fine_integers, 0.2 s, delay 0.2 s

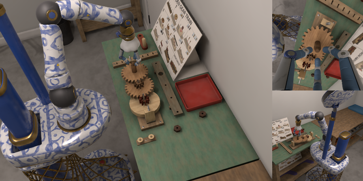R 399 180 1012, -1 0 -100, 99 -10 -1, 33, tips 0 -25 147, 22 12 146, -21 12 147. Base. Camera 268 -951 2092, 7 66 -75, 96 -25 -13
39877,18038,101232,-23287,-20988,138,3347,0,-2458,14658,2163,1222,14633,-2147,1238,14655,0,0,0

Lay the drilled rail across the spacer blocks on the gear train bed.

43838,15642,101123,-19066,-24926,114,6668,0,-4222,14665,3682,2083,14636,-3708,2159,14657,3,1,1
